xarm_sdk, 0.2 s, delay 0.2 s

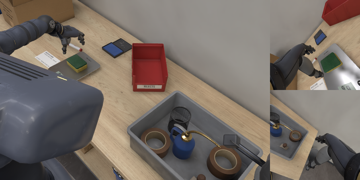R 461 -232 320, 0 0 -100, 100 0 0, 96, tips 15 -12 123, 21 106 124, 4 106 125, -13 107 122, -28 104 102. L 541 704 131, 6 20 -98, -100 2 -6, 87, tips 15 4 124, 21 -98 126, 4 -98 126, -12 -99 122, -28 -99 105. Camera 59 -197 903, 48 48 -74, 72 -69 3
right.set_servo_cartesian([461.0, -232.3, 319.6, -180.0, 0.0, 90.0])
right.set_gripper_position(850)
right.move_thumb(15.0, -12.0, 123.1)
right.move_index(21.1, 105.6, 124.2)
right.move_middle(3.9, 106.3, 125.3)
right.move_ring(-12.5, 106.7, 121.6)
right.move_little(-28.1, 104.4, 102.2)
left.set_servo_cartesian([540.9, 704.1, 131.4, -176.4, 11.6, -90.3])
left.set_gripper_position(774)
left.move_thumb(15.3, 4.2, 124.2)
left.move_index(21.0, -98.2, 125.8)
left.move_middle(4.1, -98.2, 125.5)
left.move_ring(-12.5, -98.8, 121.6)
left.move_little(-28.3, -99.1, 105.1)

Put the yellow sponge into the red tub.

right.set_servo_cartesian([460.8, -232.6, 319.7, -180.0, 0.0, 90.0])
left.set_servo_cartesian([544.2, 706.1, 106.6, -176.1, 12.0, -90.1])
left.set_gripper_position(779)
left.move_index(21.0, -98.4, 125.8)
left.move_middle(4.1, -98.0, 125.5)
left.move_ring(-12.5, -98.7, 121.6)
left.move_little(-28.2, -99.2, 105.5)
